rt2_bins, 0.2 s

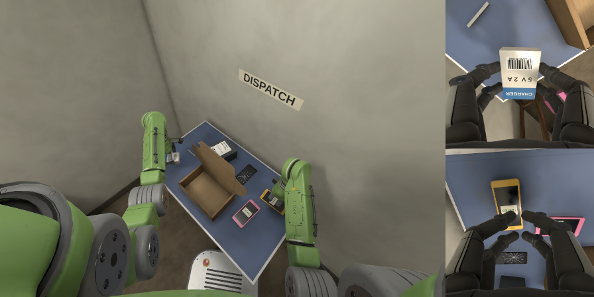R 402 -189 875, 0 0 -100, -80 61 0, 7, tips 18 -13 146, 18 10 147, -18 10 147, -18 -9 147. L 538 342 886, 0 0 -100, -97 -24 0, 50, tips 18 33 146, 18 -33 146, -18 -33 147, -18 33 146. Base. Camera 105 11 1623, 58 8 -81, 14 -99 0

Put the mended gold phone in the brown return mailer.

0 128 128 128 128 128 128 255 128 130 128 128 126 128 128 126 128 128 130 128 128 128 128 128 128 128 184 128 128 128 128 128 128 128 128 128 128 128 128 128 128 128
